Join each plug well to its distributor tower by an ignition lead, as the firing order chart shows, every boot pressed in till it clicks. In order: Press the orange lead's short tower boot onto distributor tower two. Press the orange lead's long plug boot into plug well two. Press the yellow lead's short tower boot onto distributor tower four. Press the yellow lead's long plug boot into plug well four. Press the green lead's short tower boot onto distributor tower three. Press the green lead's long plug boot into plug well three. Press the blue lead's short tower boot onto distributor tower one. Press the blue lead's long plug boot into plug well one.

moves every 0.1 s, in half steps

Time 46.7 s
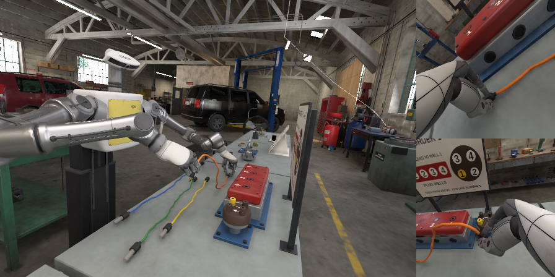C511 R492563423535573559584504446002t517538633i517563634m507549568r489547560e380534360 L541611550502600507407500537002t517462633i518437634m507451567r489454560e467567630

Rt501528488 L502500499t503472488
Rt501528488 Lt503472488
Rt501528488 Lt503472488
Rt501528488 Lt503472488
Rt501528488 Lt503472488
Rt501528488 Lt501485495i502515495
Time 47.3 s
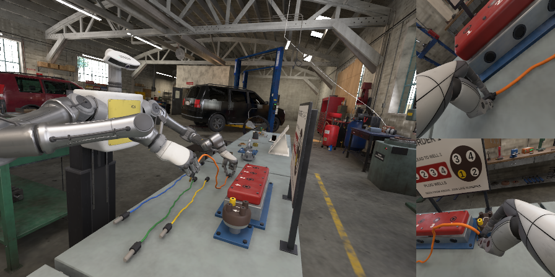C511 R492563423535573559584504446002t517538633i517563634m507549568r489547560e380534360 L542611550502600507407500537002t517462633i518437634m507451567r489454560e467567630

Rt501528488 Lt500499500i500501500
Rt501528488 Lt500501500i500499500
Rt501528488
Rt501528488 Lt500500499i500501499
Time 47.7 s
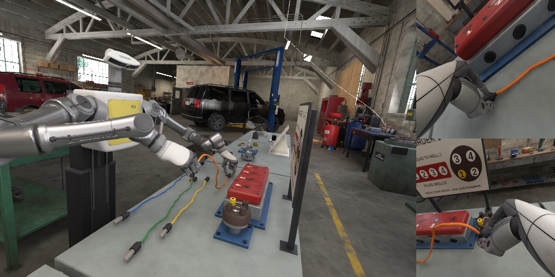C511 R492563423535573559584504446002t517538633i517563634m507549568r489547560e380534360 L542611550502600507407500537006t516465634i517433635m507451567r489454560e467567630

Rt501528488 Li500501499
Rt501528488 Lt499503499i500497499m500500501r500500501
Rt501528488 Lt499509500i500491500m500500502r500502505
Rt501528488 Lt498512501i499487501m500502507r500503507
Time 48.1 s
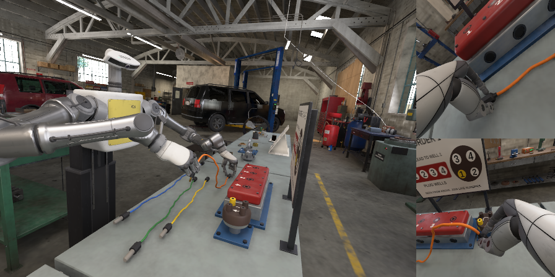C511 R492563423535573559584504446002t517538633i517563634m507549568r489547560e380534360 L542611550502600507407500537013t515469633i517429634m507451568r489454562e467567630

Rt501528488 Lt499507501i499492501m500500506r500502507
Rt501528488 Li499498501m500500507r500501505
Rt501528488 Lm500500506r500500504
Rt501528488 Li500501500m500500502
